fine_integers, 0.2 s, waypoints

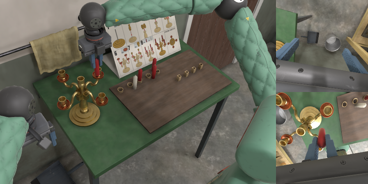R 722 119 292, 0 -2 -100, -5 -100 2, 18. L 499 471 298, 0 0 -100, 0 100 0, 110. Base. Camera 21 532 1019, 50 -46 -74, -62 -78 7
72211,11939,29207,31220,-856,36,1806,49877,47110,29763,6,-31390,11,11000,0,0,0

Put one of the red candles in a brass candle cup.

71724,16739,30951,31207,-855,21,867,49877,47062,29774,6,-31394,-3,11000,-10,7,1
